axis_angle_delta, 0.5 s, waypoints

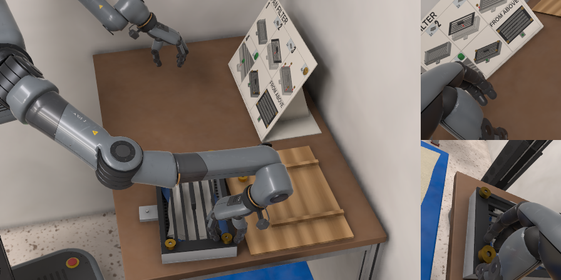R 454 -511 69, -1 0 -100, -73 68 0, 33, tips 17 22 124, 26 72 125, 6 72 124, -13 40 67. L 572 131 155, -1 2 -100, -95 33 2, 46, tips 17 -16 124, 26 -78 125, 6 -78 125, -15 -78 121. Base. Camera -22 -1447 1307, 32 68 -66, 90 -43 -1

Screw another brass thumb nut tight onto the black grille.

right position: 0.1 0.3 -0.7; gripper: 2.0; thumb: 0.0 0.3 0.0; index: 0.0 -0.9 0.0; middle: 0.0 -0.9 0.1; ring: 0.0 0.0 0.0
left position: 0.0 0.0 0.0; gripper: 4.6; thumb: 0.0 0.1 0.0; index: 0.0 0.0 0.0; middle: 0.0 -0.1 -0.1; ring: 0.0 0.0 0.0
base: 0.0 0.0 0.0
